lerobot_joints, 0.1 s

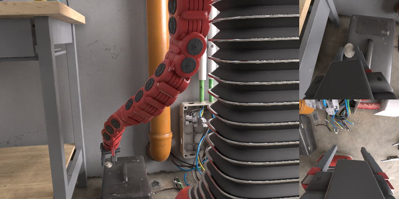R joints 22 10 -33 22 -66 -40 -20, 562 -138 494, 0 0 -100, 0 -100 0, 80. L joints 13 3 17 12 59 -11 -36, 487 464 230, 55 15 -82, 26 -97 -1, 36. Torso joints 339. Camera -775 383 789, 97 -9 -21, -10 -99 -3
{"right_j1.pos": 21.7, "right_j2.pos": 9.9, "right_j3.pos": -33.2, "right_j4.pos": 22.2, "right_j5.pos": -65.7, "right_j6.pos": -39.7, "right_j7.pos": -20.2, "right_grip.pos": 100, "left_j1.pos": 12.8, "left_j2.pos": 2.8, "left_j3.pos": 16.7, "left_j4.pos": 12.4, "left_j5.pos": 58.7, "left_j6.pos": -11.1, "left_j7.pos": -36.1, "left_grip.pos": 45, "t1.pos": 339.3}

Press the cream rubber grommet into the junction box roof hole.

{"right_j1.pos": 21.7, "right_j2.pos": 9.9, "right_j3.pos": -33.2, "right_j4.pos": 22.2, "right_j5.pos": -65.7, "right_j6.pos": -39.7, "right_j7.pos": -20.3, "right_grip.pos": 100, "left_j1.pos": 12.3, "left_j2.pos": 1.9, "left_j3.pos": 18.1, "left_j4.pos": 14.0, "left_j5.pos": 56.6, "left_j6.pos": -11.9, "left_j7.pos": -29.3, "left_grip.pos": 37, "t1.pos": 339.2}
